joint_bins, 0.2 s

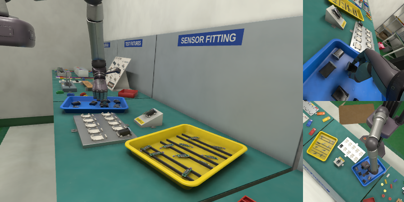R joints -23 79 19 81 125 -64 -2, 448 165 830, 6 -2 -100, -20 -98 1, 14, tips 15 25 124, 15 65 126, 7 44 64, -10 41 57, -21 40 52. Torso joints 863. Base. Camera 208 -797 1096, 46 86 -23, 89 -46 7

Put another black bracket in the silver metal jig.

140 107 128 153 124 132 123 0 128 128 128 128 128 128 128 129 127 128 128 128 128 129 127 128 128 128 128
